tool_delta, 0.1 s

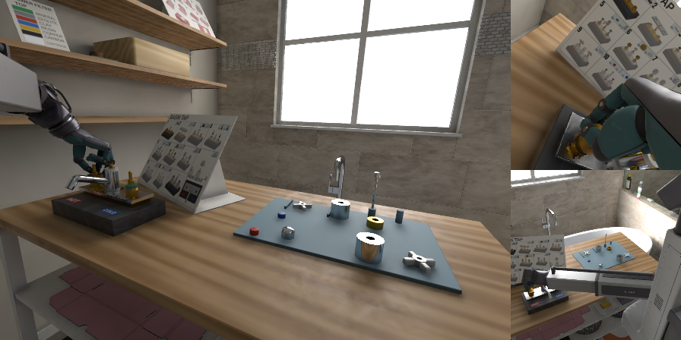R -445 177 678, -1 100 1, 60 -1 80, 0, tips 29 48 115, 26 54 121, 10 65 123, -8 28 66, -17 31 57. Base. Camera 273, 1 22 98, 100 -3 0

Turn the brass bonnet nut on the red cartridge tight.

R493497501500499500500t495509496i496490496m496487496r500500498l500500500
